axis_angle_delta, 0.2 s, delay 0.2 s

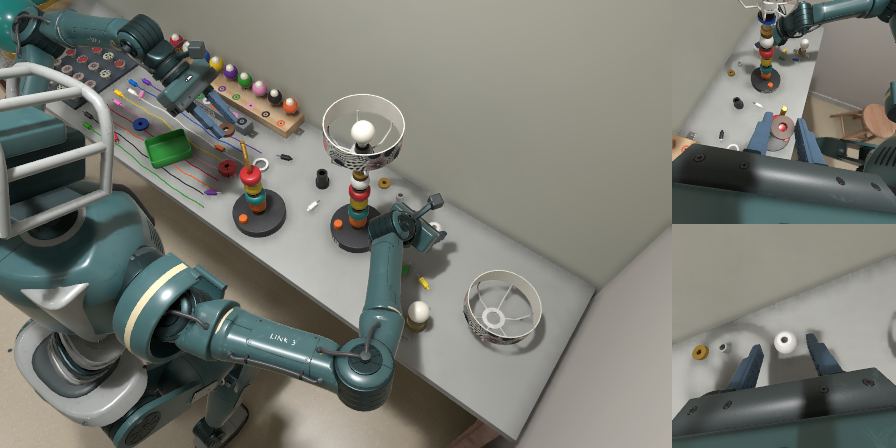R 551 -427 69, 69 -14 -71, -19 -98 1, 60. L 371 -33 296, 9 -70 -71, -99 -13 0, 31. Base. Camera -42 -616 1026, 42 32 -85, 60 -80 -1

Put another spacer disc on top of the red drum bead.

right position: 0.1 0.1 0.0; rotation: 0.03 -0.46 0.89 0.1
left position: 0.2 -1.3 -0.1; gripper: 2.5
